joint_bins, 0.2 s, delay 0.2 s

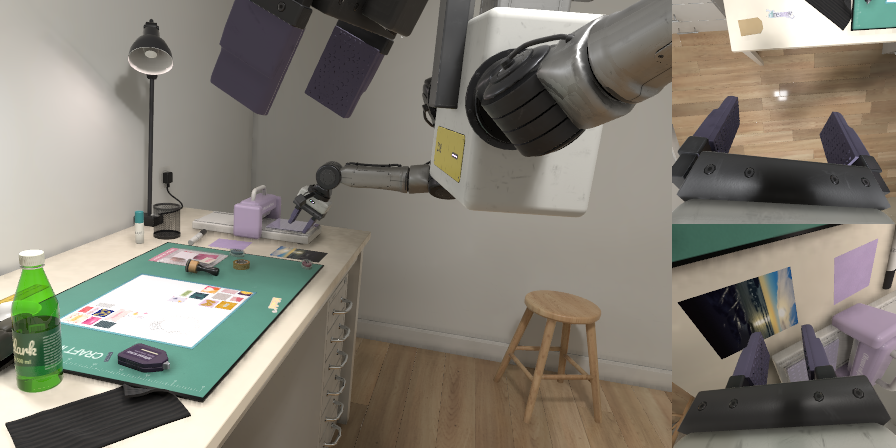R joints -28 51 27 96 54 -59 94, 354 -646 843, 46 -12 -88, 85 -23 47, 40. L joints 44 126 -40 118 -54 64 -29, 309 535 1235, 38 -17 -91, -47 -88 -3, 94. Torso joints 458. Base. Camera 285 889 1235, -2 -97 -24, -100 1 7

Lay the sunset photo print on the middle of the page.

134 126 116 117 124 137 127 107 128 128 128 128 128 128 128 255 128 128 128 128
